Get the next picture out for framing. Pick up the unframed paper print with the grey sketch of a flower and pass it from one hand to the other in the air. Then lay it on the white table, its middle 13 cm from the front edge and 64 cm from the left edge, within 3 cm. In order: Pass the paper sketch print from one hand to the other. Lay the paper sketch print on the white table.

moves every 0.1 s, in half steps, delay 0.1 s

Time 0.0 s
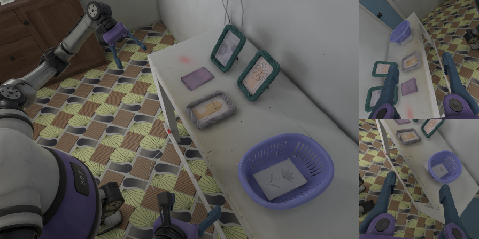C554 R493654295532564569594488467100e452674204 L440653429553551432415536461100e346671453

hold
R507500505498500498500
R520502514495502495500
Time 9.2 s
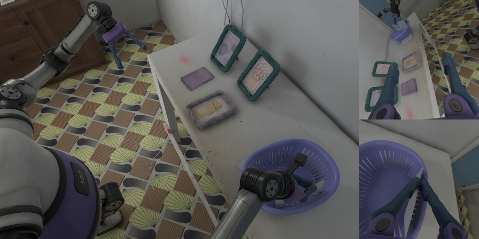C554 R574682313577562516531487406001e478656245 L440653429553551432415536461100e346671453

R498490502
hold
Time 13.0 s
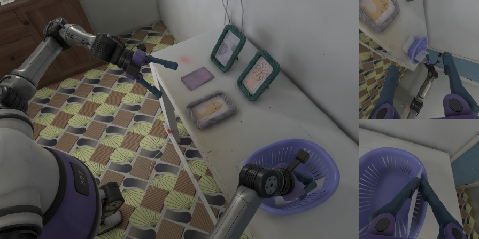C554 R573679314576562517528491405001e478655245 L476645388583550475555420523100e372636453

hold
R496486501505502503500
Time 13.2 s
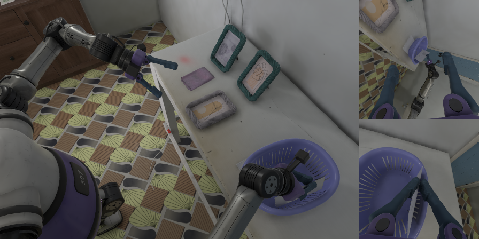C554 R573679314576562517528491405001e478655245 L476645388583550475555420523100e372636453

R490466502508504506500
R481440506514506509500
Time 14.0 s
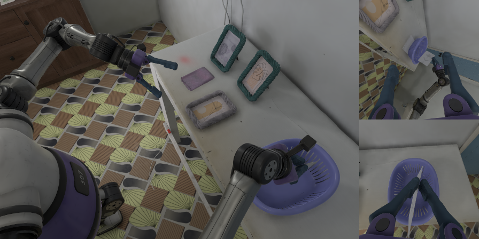C554 R562660321566570528516523404001e479649246 L476645388583550475555420524100e372636453

R466512538527510519500
R466512538527510519500
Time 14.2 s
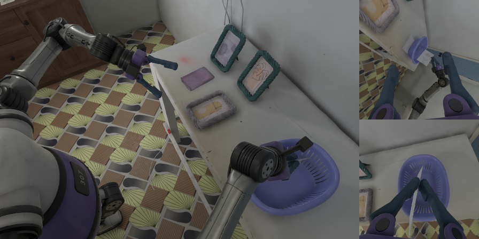C554 R558662325562572533510534407001e479650247 L476645388583550475555420524100e372636453

R466510538529510518500e498514500
R466510538529510518500
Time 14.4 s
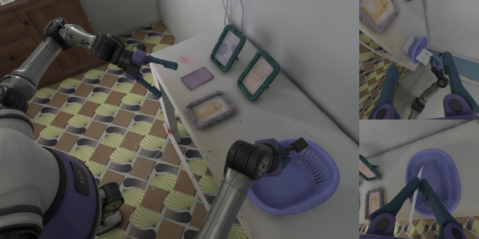C554 R553663330557572539502547412001e479653247 L476645388583550475555420524100e372636453

R466512538527510519500
R466510538527510521500
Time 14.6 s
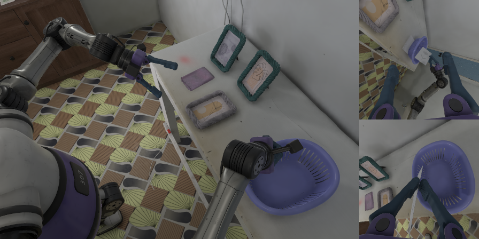C554 R550664333554572544496554416001e479654247 L476645388583550475555420524100e372636453

R466510538529510520500
R468510538529510518500
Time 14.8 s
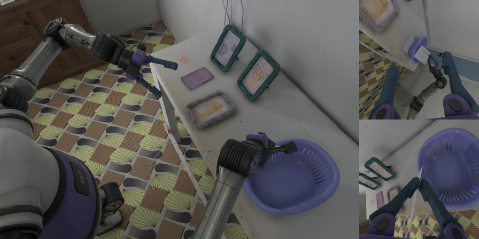C554 R547665338551571549488562422001e479656248 L476645388583550475555420524100e372636453

R466510538529510518500
R466510538529510518500
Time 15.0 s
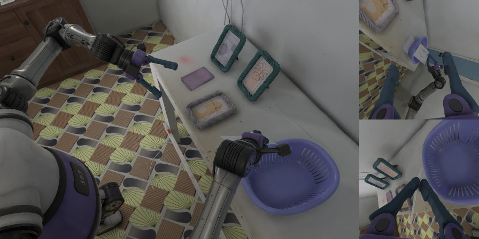C554 R543666342548569555481569430001e478659249 L476645388583550475555420524100e372636453

R466510538529510518500 L502500498500500500493
R468510538527510519500 L508504492
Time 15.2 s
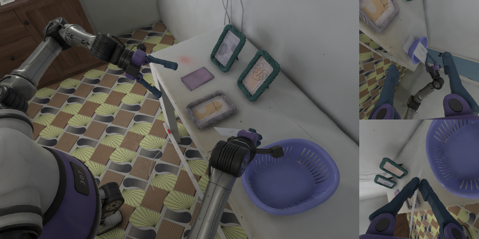C554 R538668347545565562471576441001e477664249 L476645388583550475555420524100e372636453

R467508536527510519500 L517510484500500500475
R466508538529510518500 L534518468
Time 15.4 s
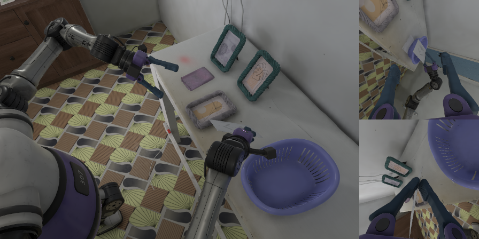C554 R534669351543562566463579450001e476667250 L478646386583550475555420524075e374636452

R466510538529510520500 L547524455500500500481
R467510536527510519500 L552528449
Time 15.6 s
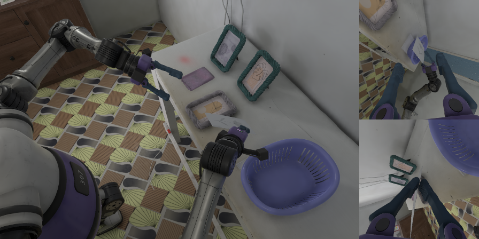C554 R530670356541557571455580461001e475671251 L483648381583550475556420524061e381637449

R471508533524510517500 L551526452500500500489
R477506526520508514500 L537520463
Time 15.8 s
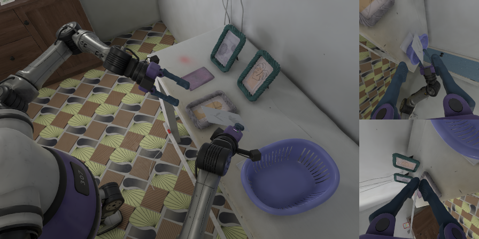C554 R527670358540554574450580468001e474673252 L488651377583551475556420523052e385638447

R485504518514504507500 L521514477
R494500508507502503500 L510506490500500498500
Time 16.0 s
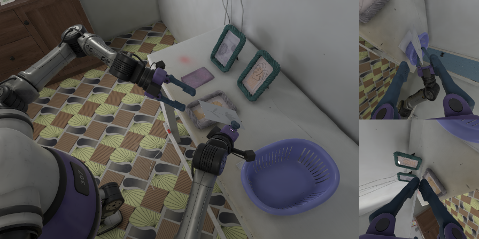C554 R525671361540551576445580475001e473676253 L491653373583551475556420523050e390639444

hold
hold
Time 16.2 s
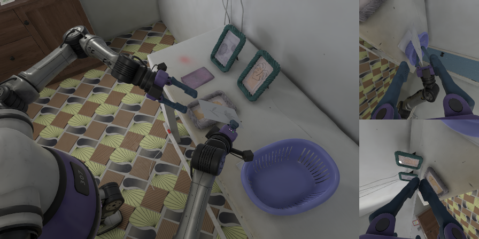C554 R525671361540550577445580477001e472677253 L492653373583550475555420524050e391640443

hold
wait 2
L512506499500500500497
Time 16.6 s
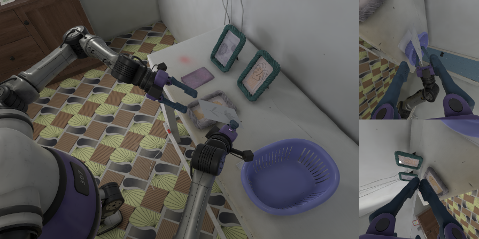C554 R525671361540550577445580477001e472677253 L492653373583550475555420524050e391640443

L526516496500500500486
L537526492
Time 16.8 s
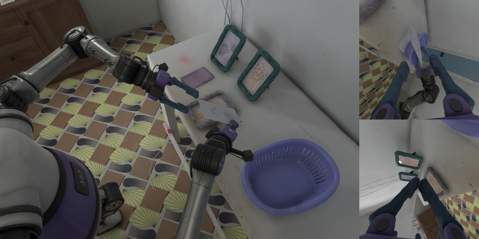C554 R525671361540550577445580477001e472677253 L494654373583550475555420524043e392640443

L545528490500500500490e528506477
L539524489
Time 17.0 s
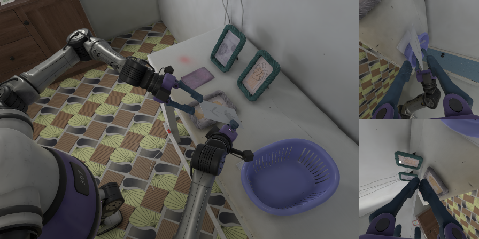C554 R525671361540550577445580476001e472677253 L498657372583550475555420524031e395641441

L527516492
L513508495
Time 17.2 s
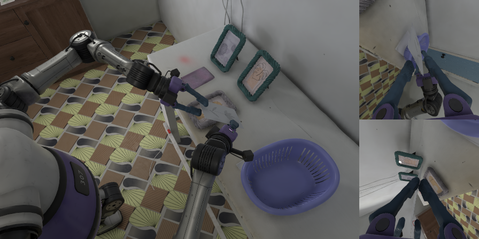C554 R525671361540550577445580476001e472677253 L502660370583550475556420523026e398642438

hold
L500500500
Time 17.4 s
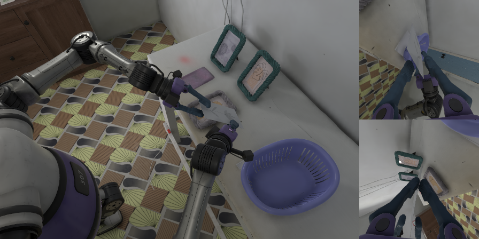C554 R525671361540550577445580476001e472677253 L504660370583550475555420524026e399642437

L500500500500500500474
hold
hold
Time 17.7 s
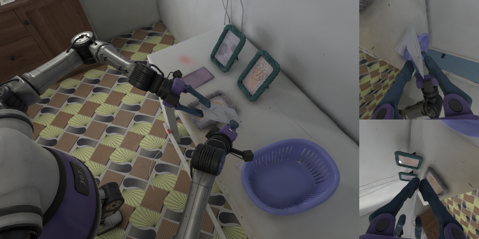C554 R525671361540550577445580476001e472677253 L504660370583550475555420524024e399642437

hold
hold
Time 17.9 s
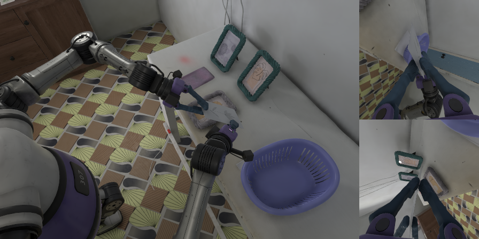C554 R525671361540550577445580476001e472677253 L504660370583550475555420524001e399642437

hold
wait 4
R500500500500500500535
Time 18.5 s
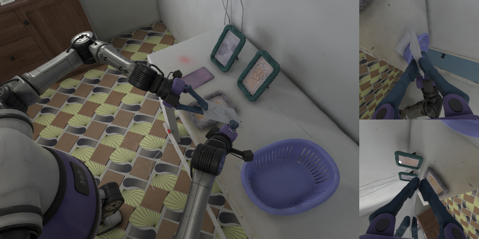C554 R525671361540550577445580476001e472677253 L504660370583550475555420524001e399642437

hold
hold
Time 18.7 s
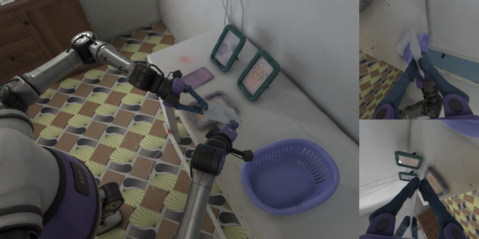C554 R525671361540550577445580476006e472677253 L504660370583550475555420524001e399642437

hold
hold
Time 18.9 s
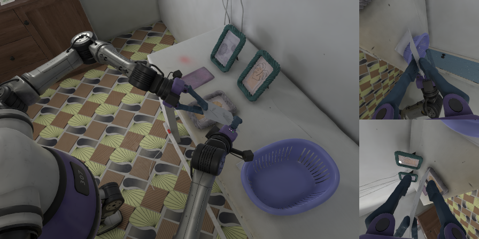C554 R525671361540550577445580476036e472677253 L504660370583550475555420524001e399642437

hold
hold
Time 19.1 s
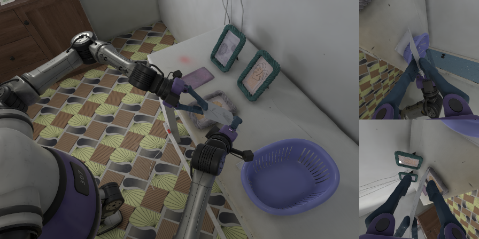C554 R525671361540550577445580476036e472677253 L504660370583550475555420524001e399642437

hold
R497498495
R490490484
R484478465500500500504
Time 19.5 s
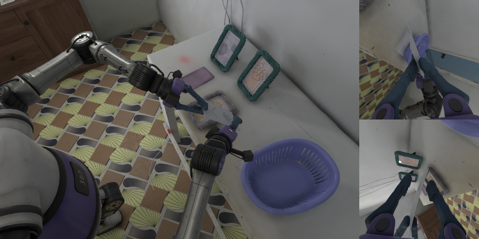C554 R524671361540550577445580476036e472677253 L504660370583550475555420524001e399642437

R479466441
R479462423e494486430 L502508500502498500500
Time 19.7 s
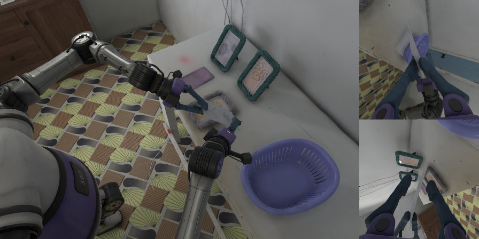C554 R523668357540550577445580477036e472677249 L504660370583550475555420524001e399642437

R488466410e490482420 L508522498508496500500
R498472408e484484421 L520544496515492501500
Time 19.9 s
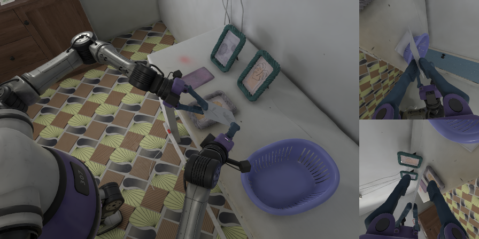C554 R520664349540550577445580477040e472676242 L504661370583550476555420523001e399643437

R502474409e481482426 L531566493522486499500
R503478423 L537584492527482500500
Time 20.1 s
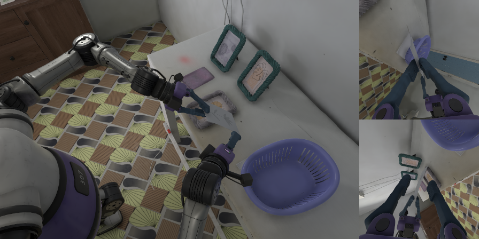C554 R520661339540550577445580477040e470674233 L506665370583552481555419520001e401644435

R500486447 L539588491529480500500
R502492471 L535588492527480500500
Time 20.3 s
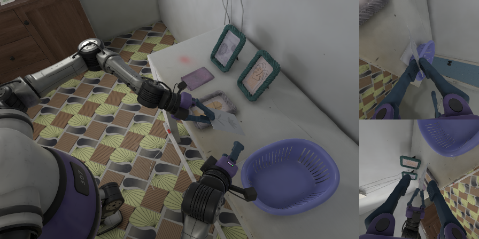C554 R520658330540550577445580477040e468672226 L510674369584553491554417516001e406647430

L529586493522484499500
L522580497515490501500
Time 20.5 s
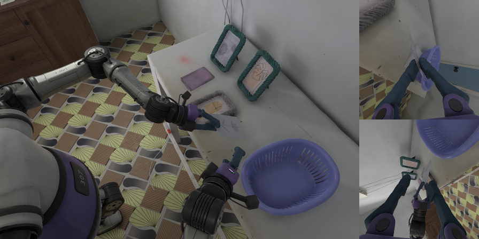C554 R520657326540550577445580477040e467671223 L515687368584553506553416510001e413653420

L515576501508494500500e512532471
R500500500 L510570500
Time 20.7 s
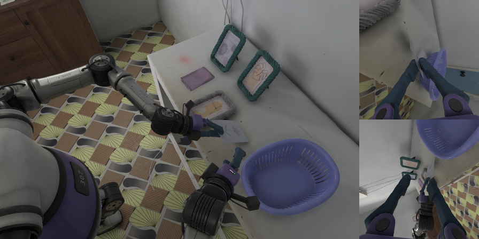C554 R520657326540550577445580476040e467671223 L517693368584553510553415508001e414655418

L508566500
L504558499
